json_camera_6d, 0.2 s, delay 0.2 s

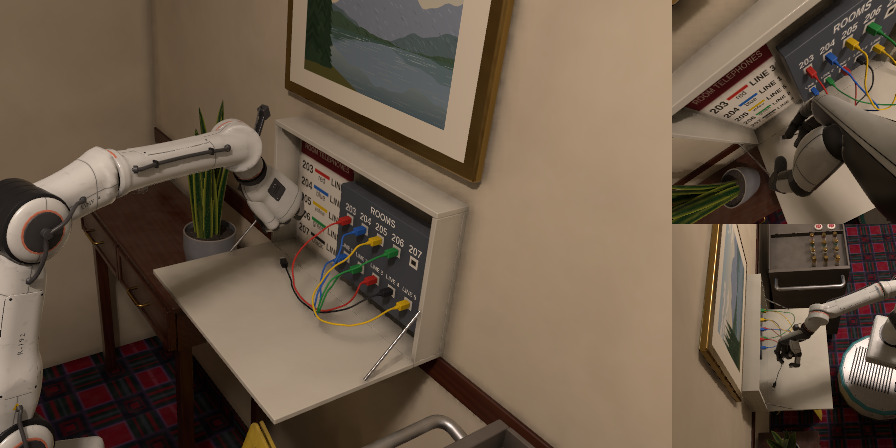R -159 -48 1485, -36 17 92, 82 53 22, 23, tips 24 36 155, 24 98 156, 9 62 105, -14 57 94, -30 55 85. Base. Camera 821, 7 -89 -44
{"arm": {"position": [-0.159, -0.048, 1.485], "rotation": [0.449, -0.831, 0.328, 0.818, 0.530, 0.223], "gripper": 0.023, "thumb": [0.024, 0.036, 0.155], "index": [0.024, 0.098, 0.156], "middle": [0.009, 0.062, 0.105], "ring": [-0.014, 0.057, 0.094], "little": [-0.030, 0.055, 0.085]}, "base": [0.000, 0.000, 0.000]}

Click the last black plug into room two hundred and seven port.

{"arm": {"position": [-0.153, -0.009, 1.529], "rotation": [0.187, -0.897, 0.400, 0.932, 0.291, 0.216], "gripper": 0.023, "thumb": [0.023, 0.035, 0.155], "index": [0.023, 0.097, 0.156], "middle": [0.009, 0.062, 0.105], "ring": [-0.014, 0.057, 0.094], "little": [-0.030, 0.055, 0.085]}, "base": [0.000, 0.000, 0.000]}
